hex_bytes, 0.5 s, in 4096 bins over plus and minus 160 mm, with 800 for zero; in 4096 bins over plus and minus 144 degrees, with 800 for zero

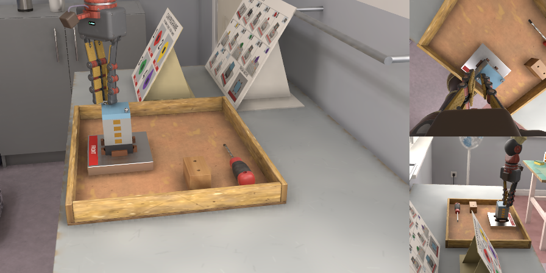R -203 356 1050, 0 100 0, 82 0 -57, 16. Base. Camera 494, 0 40 92, 100 0 0

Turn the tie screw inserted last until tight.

7D57BA8007FD803493E19800800800
